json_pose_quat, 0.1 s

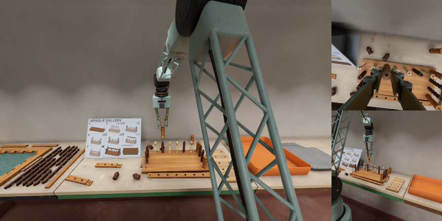R 758 -64 1083, 0 -2 -100, -33 -94 2, 25. Base. Head -21 20. Camera 67 177 1482, 88 -34 -34, -36 -93 0
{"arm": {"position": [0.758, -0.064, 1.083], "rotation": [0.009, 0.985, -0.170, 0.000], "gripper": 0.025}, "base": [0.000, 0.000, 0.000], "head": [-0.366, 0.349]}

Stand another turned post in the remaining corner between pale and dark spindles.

{"arm": {"position": [0.767, -0.014, 1.086], "rotation": [0.001, 0.986, -0.169, 0.000], "gripper": 0.001}}
